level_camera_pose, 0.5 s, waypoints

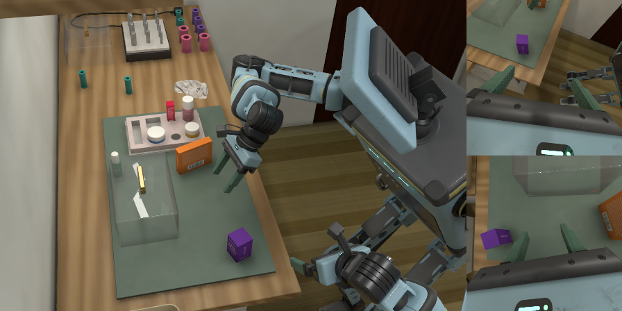R 18 1022 962, -47 85 -22, -43 0 90, 62. L 229 949 677, -30 66 69, 92 2 38, 110. Base. Camera 1155, 3 70 72, 100 -4 0
R504755490453585478457500590062 L557737419470566569592502538110 B500500500

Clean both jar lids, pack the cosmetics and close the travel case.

R517759454458587472445500583065
